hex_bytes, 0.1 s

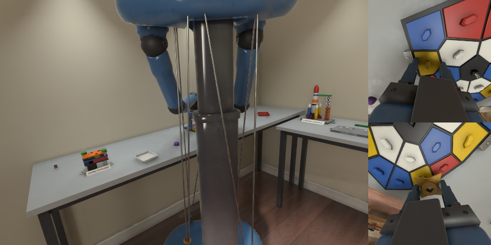R 309 377 1411, 1 100 0, 17 0 99, 54. L 53 418 1390, 1 100 1, 96 -1 28, 56. Base. Camera 445, -2 26 96, 100 8 0

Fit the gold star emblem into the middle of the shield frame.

8008008008008008008837FE7FE7B280080080066E800800800
